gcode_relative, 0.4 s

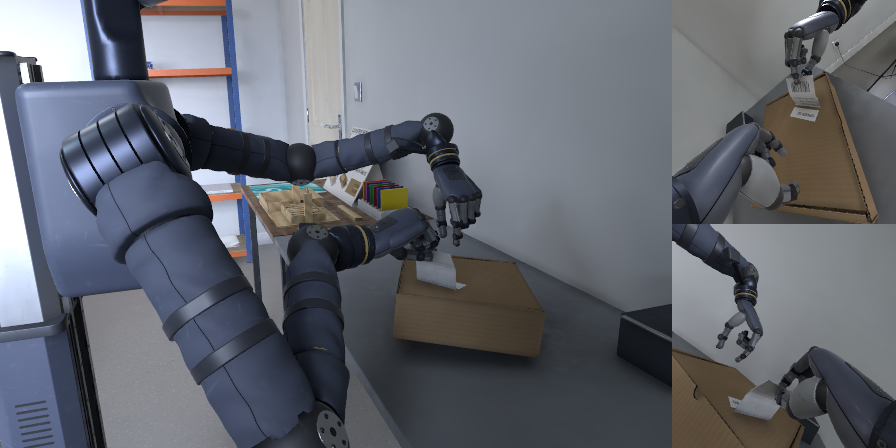R 493 -53 165, 74 17 -65, 64 11 76, 0, tips 15 42 123, 17 53 124, 7 45 63, -10 43 56, -22 42 51. L 602 85 147, -1 0 -100, 2 100 0, 25, tips 15 -19 124, 15 -75 125, 6 -43 74, -10 -40 66, -21 -39 60. Base. Camera 136 -804 433, 25 94 -25, 96 -27 -4

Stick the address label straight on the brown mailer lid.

T1 G91 G1 X-6.0 Y-11.1 Z-2.1 A-1.7 B2.4 C9.2 S0.0
T2 G91 G1 X0.0 Y0.0 Z0.0 A0.0 B0.0 C0.0 S25.2
